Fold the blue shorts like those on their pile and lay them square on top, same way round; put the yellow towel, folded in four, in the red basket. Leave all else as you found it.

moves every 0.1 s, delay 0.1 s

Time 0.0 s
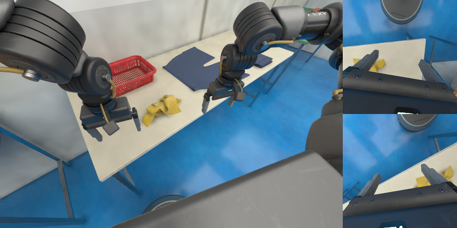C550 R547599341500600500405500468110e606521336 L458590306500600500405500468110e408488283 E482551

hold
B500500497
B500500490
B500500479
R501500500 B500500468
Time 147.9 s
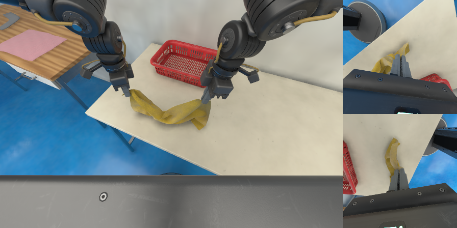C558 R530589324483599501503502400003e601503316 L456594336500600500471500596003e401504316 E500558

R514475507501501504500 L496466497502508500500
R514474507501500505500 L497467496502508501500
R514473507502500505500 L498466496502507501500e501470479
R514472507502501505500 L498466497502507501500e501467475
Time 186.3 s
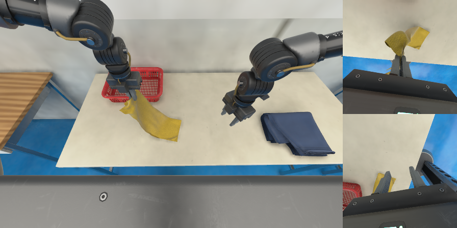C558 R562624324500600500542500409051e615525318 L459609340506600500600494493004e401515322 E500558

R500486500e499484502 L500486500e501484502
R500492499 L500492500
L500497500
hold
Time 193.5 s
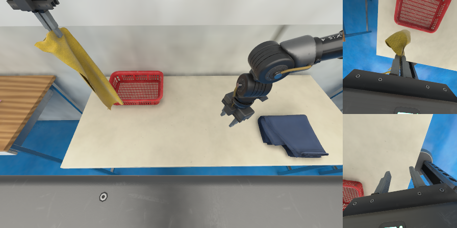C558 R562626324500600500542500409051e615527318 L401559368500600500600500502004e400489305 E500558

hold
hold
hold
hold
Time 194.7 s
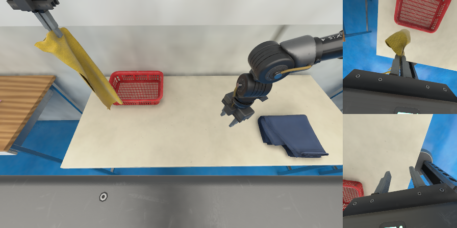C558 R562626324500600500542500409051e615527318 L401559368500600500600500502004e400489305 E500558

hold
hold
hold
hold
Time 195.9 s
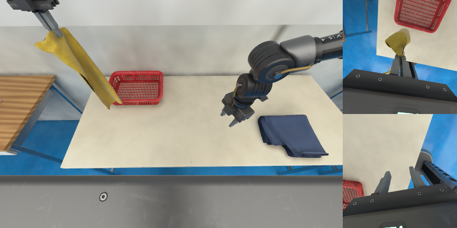C558 R562626324500600500542500409051e615527318 L401559368500600500600500502004e400489305 E500558

hold
hold
hold
hold
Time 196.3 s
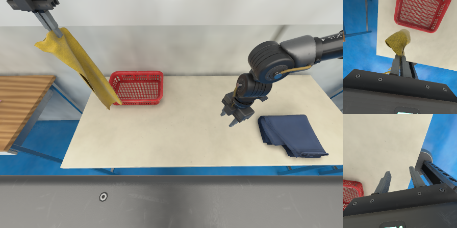C558 R562626324500600500542500409051e615527318 L401559368500600500600500502004e400489305 E500558

hold
hold
hold
hold
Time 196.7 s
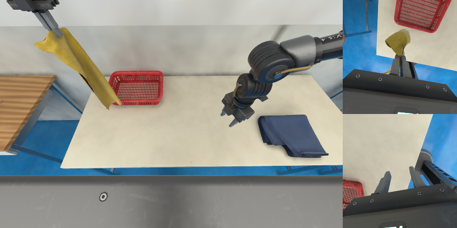C558 R562626324500600500542500409051e615527318 L401559368500600500600500502004e400489305 E500558

hold
hold
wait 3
B502500500
B509500500
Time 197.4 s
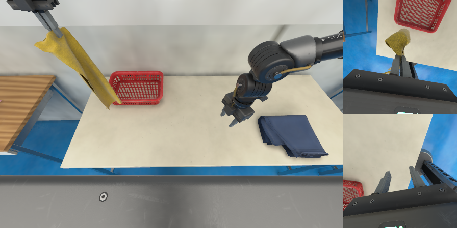C558 R562626324500600500542500409051e615527319 L401559368500600500600500502004e400489305 E500558

B521500500
B535500500
B547500500
B555500500
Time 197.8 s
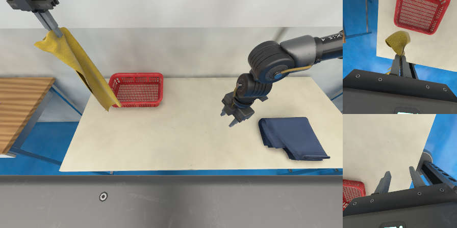C557 R562625325500600501542501409051e615527324 L401558369500600501600500502004e400489310 E500558

B560500500
B562500500
B563500500
B558500500
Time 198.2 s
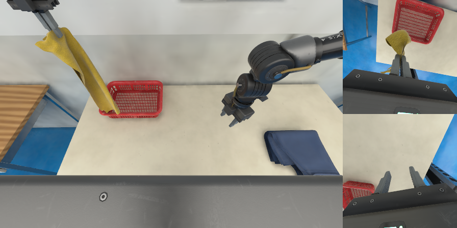C558 R562626324500600500542500409051e615527321 L401559368500600500600500502004e400489307 E500558

B554500500
B544500500
B533500500
B520500500
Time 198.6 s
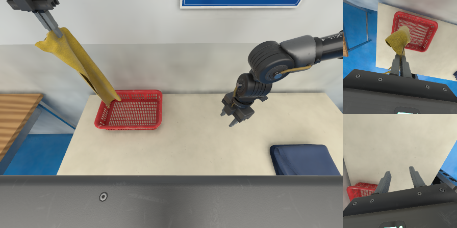C558 R562626323500600500542500409051e615527318 L401559368500600499600500502004e400488304 E500558

hold
hold
hold
L500499498
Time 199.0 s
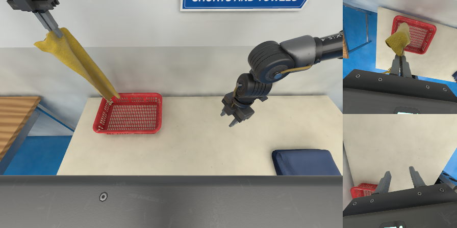C558 R562626324500600500542500409051e615527319 L401558368500600500600500502004e400489305 E500558

hold
hold
hold
hold
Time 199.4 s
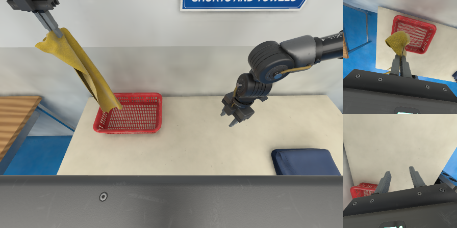C558 R562626324500600500542500409051e615527318 L401559368500600500600500502004e400489304 E500558

hold
hold
hold
hold
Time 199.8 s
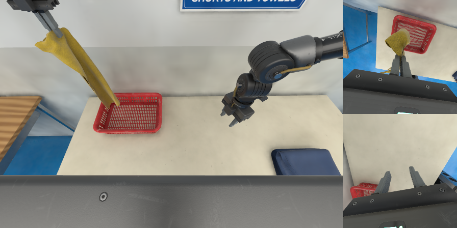C558 R562626324500600500542500409051e615527319 L401558368500600500600500502004e400489305 E500558

hold
hold
hold
hold
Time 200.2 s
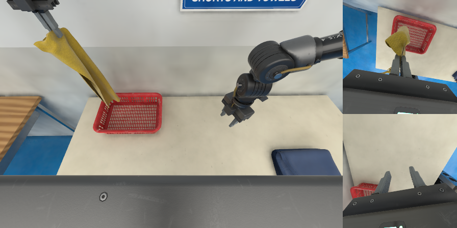C558 R562626324500600500542500409051e615527318 L401559368500600500600500502004e400489304 E500558

hold
hold
hold
hold
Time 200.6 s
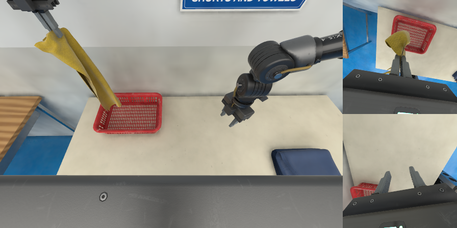C558 R562626324500600500542500409051e615527318 L401559368500600500600500502004e400489305 E500558

hold
hold
hold
hold
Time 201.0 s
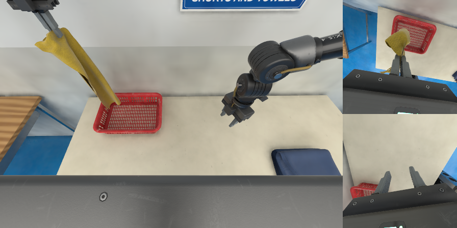C558 R562626324500600500542500409051e615527319 L401559368500600500600500502004e400489305 E500558

hold
hold
hold
hold
